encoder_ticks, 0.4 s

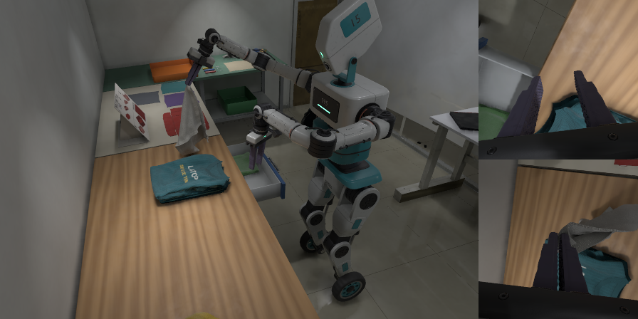R joints 109 50 -74 57 -107 91 95, 645 -482 1238, 54 -12 -83, -84 -3 -54, 4. L joints 94 17 -88 92 89 -88 19, 477 10 1003, 12 -6 -99, 83 55 7, 46. Torso joints 393. Base. Camera 904 1118 1822, -25 -79 -56, -94 33 -4
3294,2613,1203,2699,832,3078,3127,4,3123,2236,1046,3094,3055,1046,2261,46,393,0,0,2048

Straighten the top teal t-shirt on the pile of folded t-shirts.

3353,2580,1214,2653,809,3093,3117,6,3123,2236,1046,3094,3055,1046,2262,46,393,0,0,2048
